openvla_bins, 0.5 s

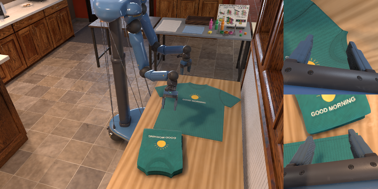R 188 93 1623, -12 99 7, -95 -14 27, 74. L 399 -206 2141, 4 81 58, 83 -36 43, 74. Base. Camera 2034, -4 -81 -58

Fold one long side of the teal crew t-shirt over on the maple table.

129 160 150 170 135 116 187 122 141 140 131 186 170 187 128 128 128
